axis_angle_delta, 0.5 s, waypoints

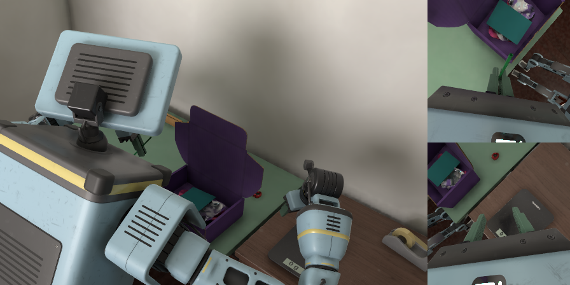R 482 -397 184, 31 38 -87, 77 -64 0, 59. L 428 130 195, 12 -32 -94, -94 -34 0, 4. Base. Camera -398 -644 1000, 71 43 -56, 54 -84 5

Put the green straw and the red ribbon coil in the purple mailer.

right position: 0.0 0.0 0.0
left position: 0.0 0.0 0.0; gripper: 0.7
base: 0.1 -1.6 1.5
